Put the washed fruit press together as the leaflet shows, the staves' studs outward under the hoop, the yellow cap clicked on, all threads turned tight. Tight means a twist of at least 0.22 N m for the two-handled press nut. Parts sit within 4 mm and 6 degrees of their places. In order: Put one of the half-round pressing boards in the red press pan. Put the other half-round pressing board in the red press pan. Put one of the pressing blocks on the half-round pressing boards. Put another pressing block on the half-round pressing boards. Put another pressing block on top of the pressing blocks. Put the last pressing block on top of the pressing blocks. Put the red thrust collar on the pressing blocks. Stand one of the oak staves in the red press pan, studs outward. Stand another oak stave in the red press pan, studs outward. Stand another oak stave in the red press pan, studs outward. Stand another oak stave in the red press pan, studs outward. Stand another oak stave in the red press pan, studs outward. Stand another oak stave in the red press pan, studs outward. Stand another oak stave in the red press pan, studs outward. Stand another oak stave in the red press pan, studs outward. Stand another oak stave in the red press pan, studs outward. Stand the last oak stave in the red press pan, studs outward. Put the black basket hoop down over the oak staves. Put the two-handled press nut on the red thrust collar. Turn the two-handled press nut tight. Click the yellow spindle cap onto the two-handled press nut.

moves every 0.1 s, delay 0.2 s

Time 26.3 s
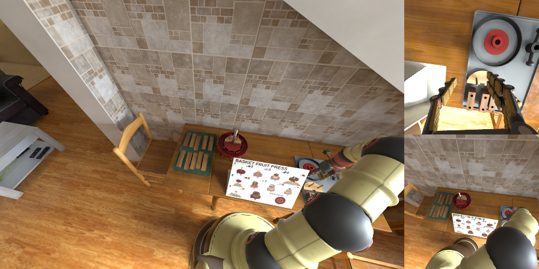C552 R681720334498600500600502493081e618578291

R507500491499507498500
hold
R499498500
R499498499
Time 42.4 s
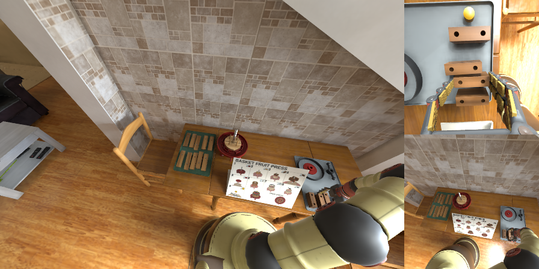C552 R689740304500600499481499402088e630588278

R499498499501500500490
hold
hold
hold
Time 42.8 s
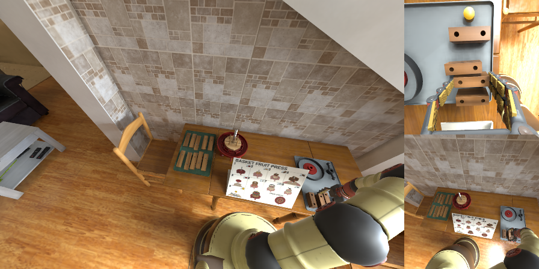C552 R689739304500600500481500402087e630588277

hold
hold
hold
hold
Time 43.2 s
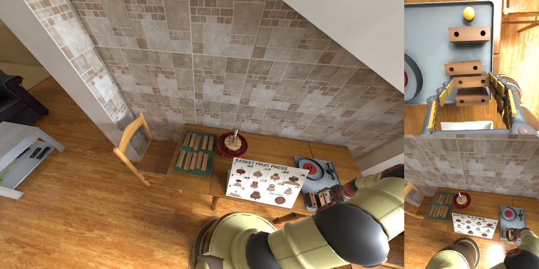C552 R689739304500600500481500402087e630588277

R499493500
R499485500
R499475502
R497469505499499500500
R494471513499498501500
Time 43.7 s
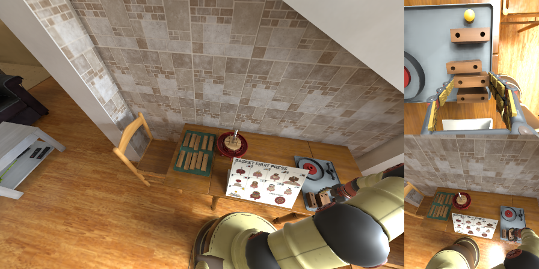C552 R689736304500600500481500402087e628586277

R490477522499496501500
R484481534498495502500
R480480544498494502500
R475480550498493502500
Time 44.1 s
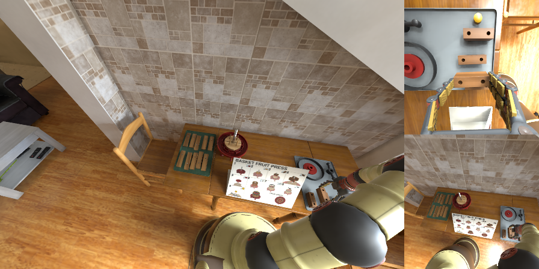C552 R686725312499600498485498401087e624579279

R470480553498494502500
R466482553498495502500
R464484553498496501500
R461486551499497501500
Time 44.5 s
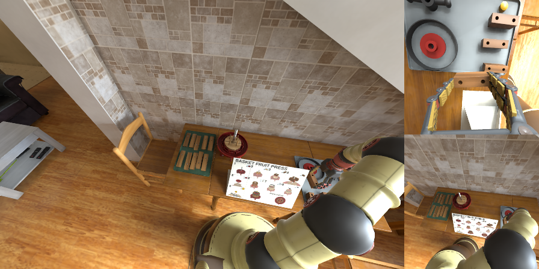C552 R674717334497600494494494400087e616576290

R457487549499498500500
R454488546
R451489544500501499500
R449490540500502499500
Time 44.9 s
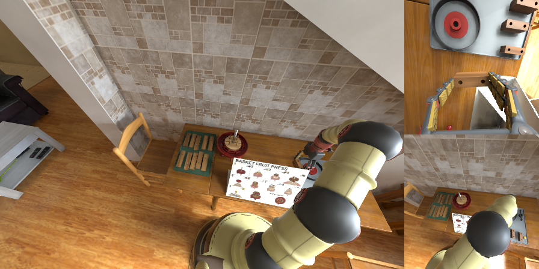C552 R657712356497600491498491400087e606575301

R447491537501503499500
R444492534502504499500
R442491532502504498500
R441490529502504498500
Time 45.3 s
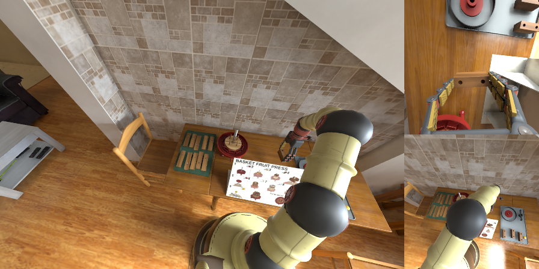C552 R635708373499600491494491401087e594573310

R440490527502504499500
R439491525502504500500
R439489525503504500500
R439488524504503500500
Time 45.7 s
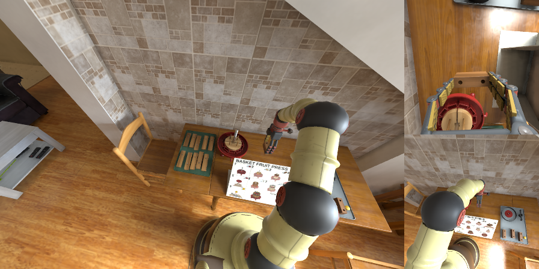C552 R610705386502600493488494401087e579570314

R439488524503503501500
R442488525503503501500
R448489525503502501500
R462491519
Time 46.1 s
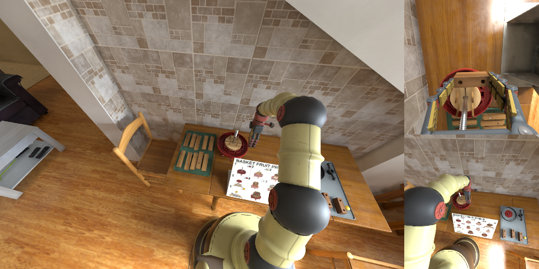C552 R583701397502600497483498402087e566567317

R476494511502501502500
R490496504
hold
hold
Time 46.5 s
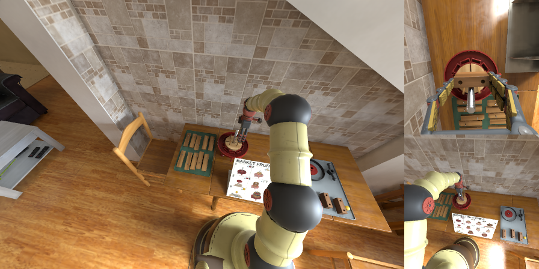C552 R568698404501600500481501402087e558567319

hold
hold
hold
hold
R502498498
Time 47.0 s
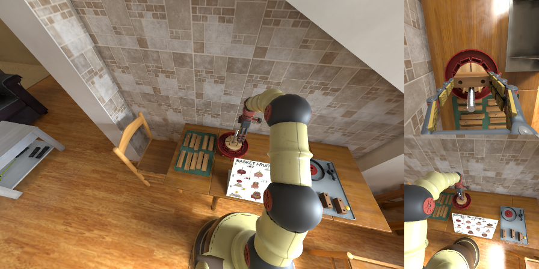C552 R568698405501600501481501402087e558567319

hold
R501498499
hold
hold
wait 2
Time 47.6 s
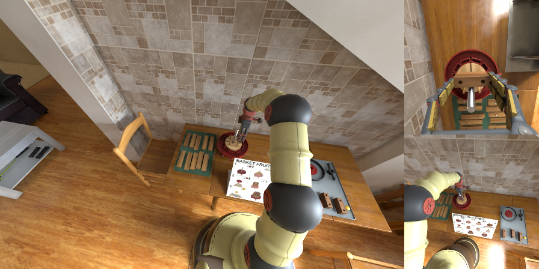C552 R569698405501600501481501402087e558567319

hold
R499499499
R498500500500500501500
R497500501
R497500501500500501500
R498500500
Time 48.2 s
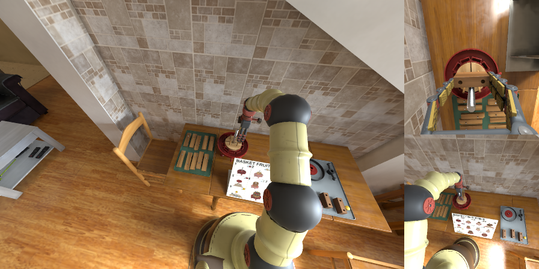C552 R568698405500600501481501402087e558567319

R500501499
R501504499
R501507499
R501512499
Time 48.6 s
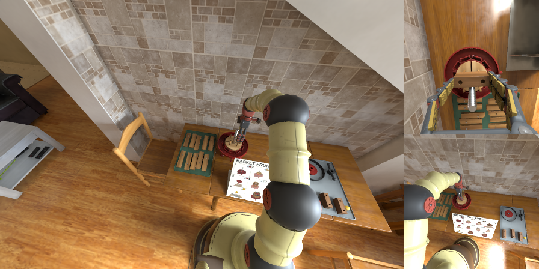C552 R567700406499600500481500402087e557568320

R501517499
R501522499
R501522499
R501518499
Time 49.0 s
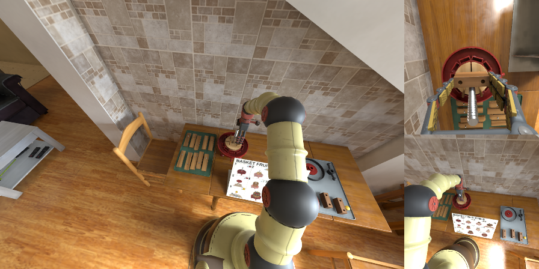C552 R567707406499600500481500402087e558571322

R501512498
R500506499
R500503499
hold
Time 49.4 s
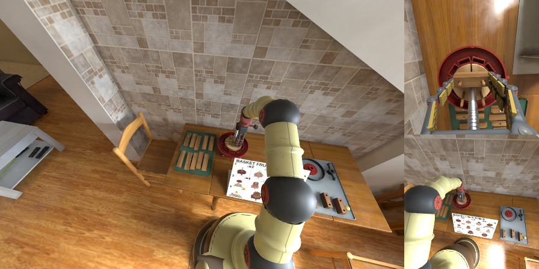C552 R567714405499600500481500402087e558576325

hold
hold
R501499498500500500515
hold
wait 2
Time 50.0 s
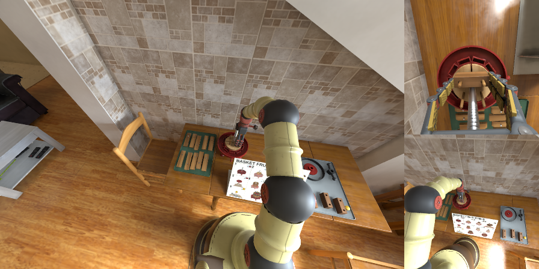C552 R567715406499600500481500402087e558577326

hold
hold
hold
hold
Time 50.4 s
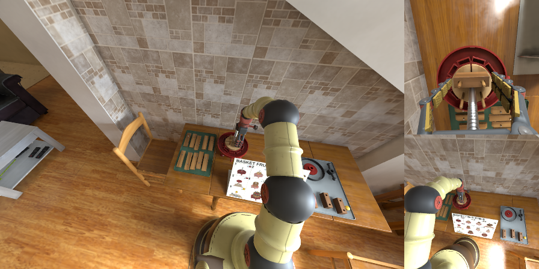C552 R567715406499600500481500402102e558577326

R500491499
R501484499
R503474497499500500500
R505468493498499500500
R511468487497498500500
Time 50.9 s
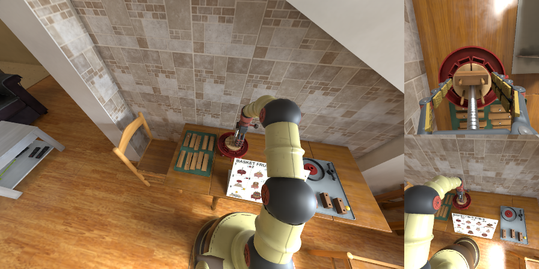C552 R567711405499600500481500402102e558575324

R518473479494498501500
R526475469491497501500
R533474462490497501500
R537474456489498502500
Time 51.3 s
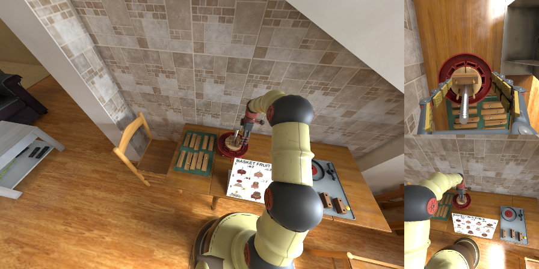C552 R573699399499600494484494402102e560568319

R540474453489498503500
R542477451490500504500
R544481452491502505500
R545486452493503506500
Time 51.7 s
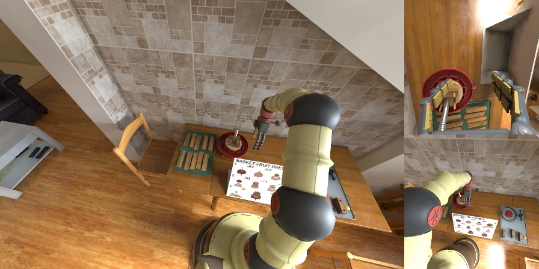C552 R589688380496598479488479403102e567561312

R546490453495504506500
R547495454496506506500
R548500455498506505500
R549507458501506505500
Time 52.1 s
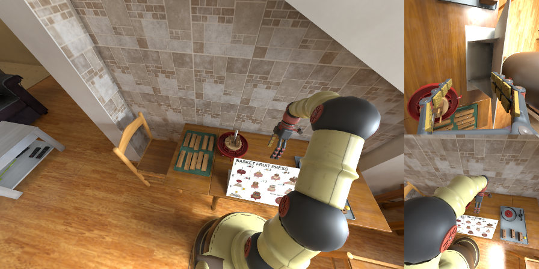C552 R608683360486595472485470406102e578557303

R549512460503506504500
R550518463504506502500
R549523465505505500500
R547529467506503498500
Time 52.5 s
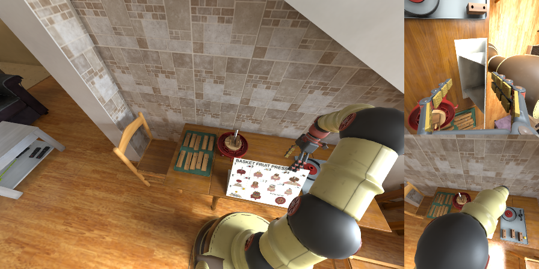C552 R630688343476594477478471407102e591558296

R545533468507502496500
R544536469507500494500
R543538469507499492500
R540541468507497490500
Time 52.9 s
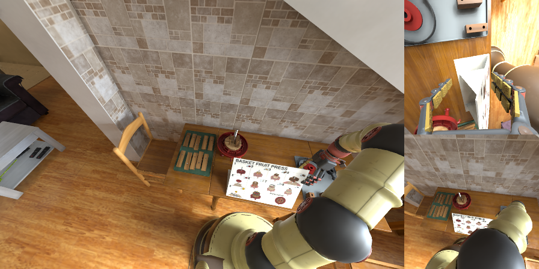C552 R650701329477596487474481405102e604563289

R538541467507496489500
R534540467506496489500
R530537468504496489500
R522527476503496491500
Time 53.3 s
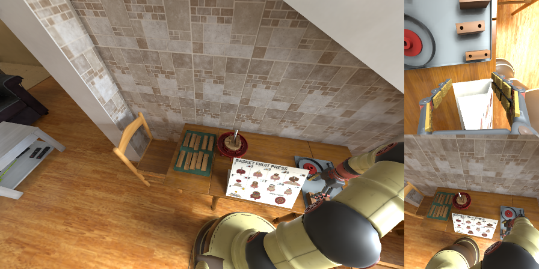C552 R668719315489599496477494403102e614571283

R513516485502497493500
R506507493
hold
hold
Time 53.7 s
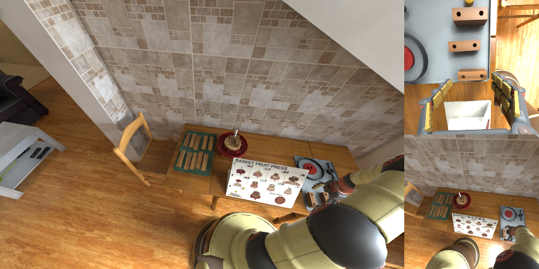C552 R676730307499600500481500402102e620577278

R499498499
hold
hold
hold
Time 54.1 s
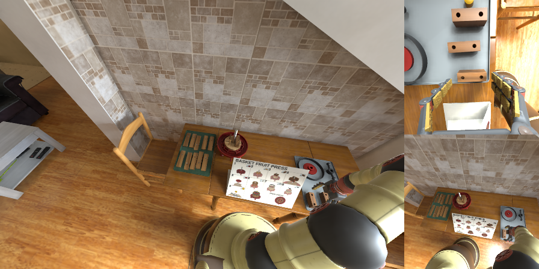C552 R676730306500600500481500402102e620577278

R498498500
hold
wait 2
R499500499
R499503499
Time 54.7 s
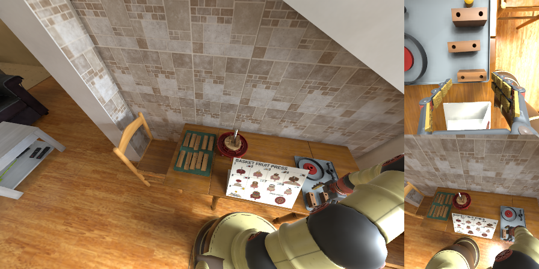C552 R676730306500600500481500402102e620577278

R498508499
R498512499
R499514499
R499513499
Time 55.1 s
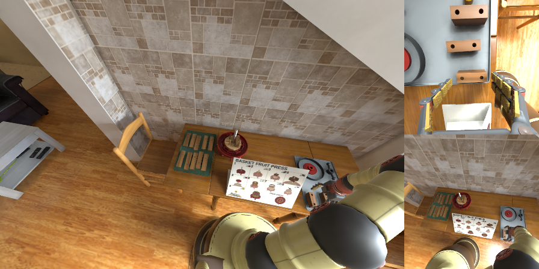C552 R676733306500600500481500402102e621578279

R498509499
R499505499
hold
hold
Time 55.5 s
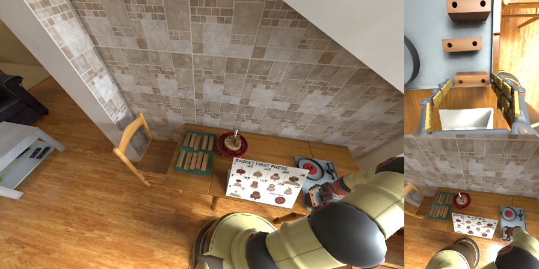C552 R676739306500600500481500402102e623582280

R499498499500501500478
hold
hold
hold
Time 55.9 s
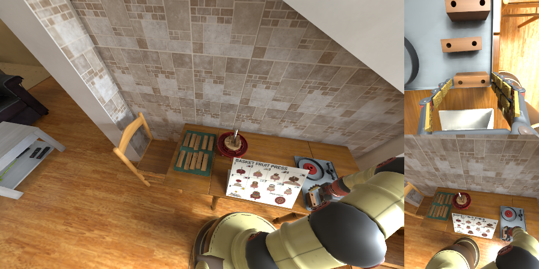C552 R676740306500600500480500402102e624583280

hold
hold
hold
hold
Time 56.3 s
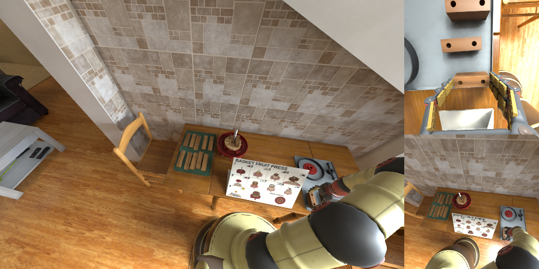C552 R676740306500600500480500402089e624583280

hold
hold
R499498500500500500490
Re504499502
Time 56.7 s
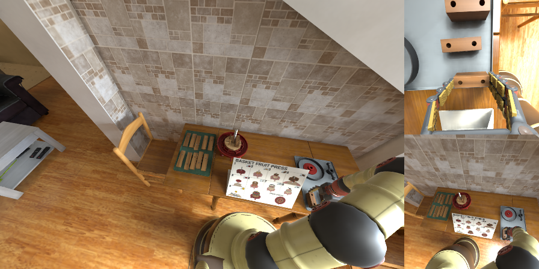C552 R676739306500600499480499402087e624583280

hold
hold
hold
hold
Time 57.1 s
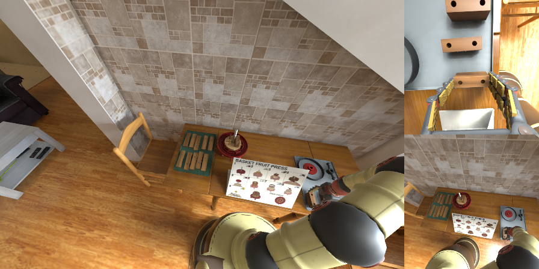C552 R676739306500600500480499402087e624583280

R499492499
R499485499
R497474498
R493467497
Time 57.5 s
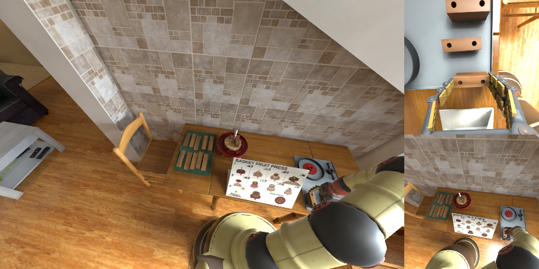C552 R676738306500600500480499402087e623582280

R486463495499502501500
R478464493499504503500
R470461493498505503500
R463457494498505504500
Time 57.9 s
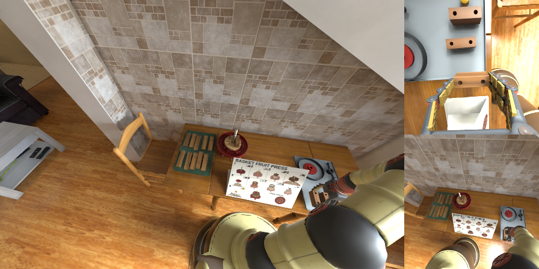C552 R672724305499600499478499402087e617572277

R457453497498505504500
R454452501498505504500
R453453507498504503500
R453455512498503502500
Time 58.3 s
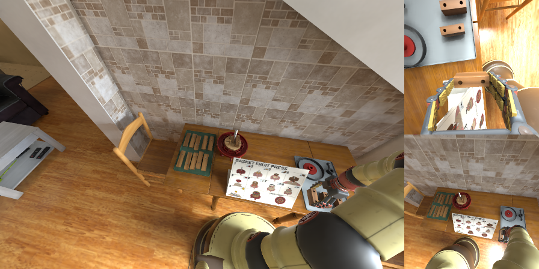C552 R655706303495600497471496404087e603557273

R452457517499502502500
R450460521
R450464525501499501500
R449468529501498500500
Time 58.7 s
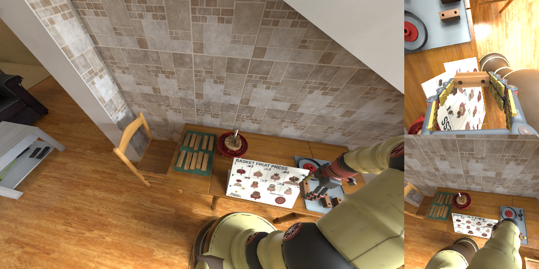C552 R635687309494600495467494406087e584544268

R448473532501497500500
R448477535502496501500
R449481538502495501500
R449485539502494501500
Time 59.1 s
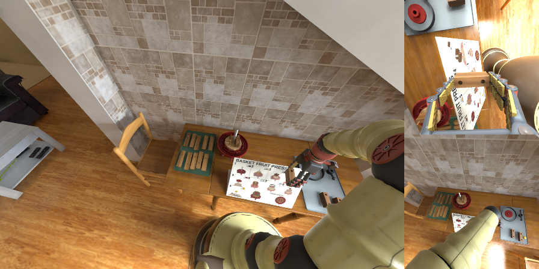C552 R614675323496600496470495405087e568537265

R449489541503494501500
R449493542503494501500
R450497543503494501500
R451501545503495501500
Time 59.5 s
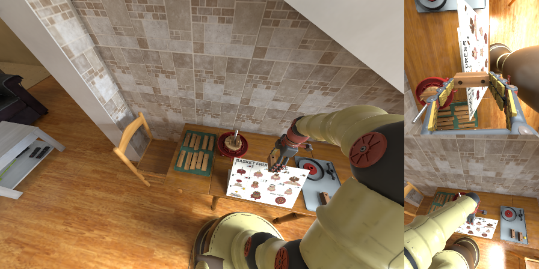C552 R592669340497600498478497402087e560536266

R453505546504496501500
R455509547503497501500
R458513548503497501500
R460517549
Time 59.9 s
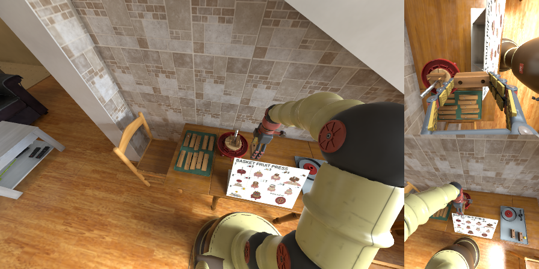C552 R571671359497600501485500401087e556538275

R464521550503499500500
R469524550
R477527550501501500500
R485529550501503500500
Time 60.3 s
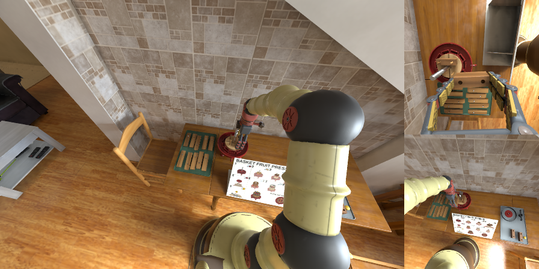C552 R555679381498600502487502401087e552545292

R495530547500504499500
R502529542500504499500
R506522531500503499500
R507513519501502499500
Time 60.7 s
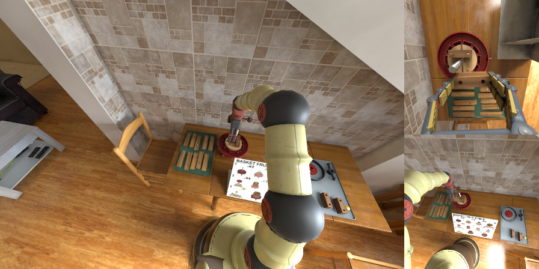C552 R549692401499600500483500401087e549559312

R505505508
hold
hold
hold
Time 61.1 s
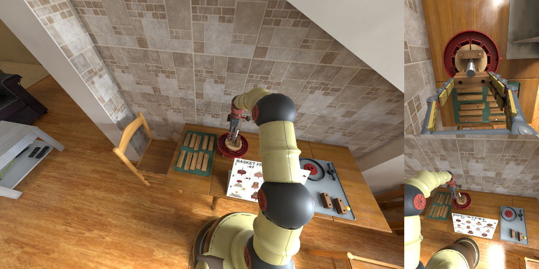C552 R551698408500600501481501402087e549568320

hold
hold
R502499499
hold
